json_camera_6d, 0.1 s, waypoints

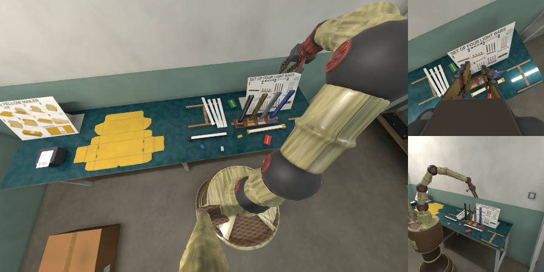R 456 -371 757, 9 -4 99, 97 23 -8, 28. Base. Head -9 64. Camera 1721, 0 -43 -90
{"arm": {"position": [0.456, -0.371, 0.757], "rotation": [0.222, -0.973, -0.059, 0.971, 0.226, -0.083], "gripper": 0.028}, "base": [0.000, 0.000, 0.000], "head": [-0.151, 1.121]}

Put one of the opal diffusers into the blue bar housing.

{"arm": {"position": [0.454, -0.359, 0.779], "rotation": [0.208, -0.976, 0.062, 0.976, 0.203, -0.084], "gripper": 0.028}, "base": [0.000, 0.001, 0.000], "head": [-0.141, 1.122]}
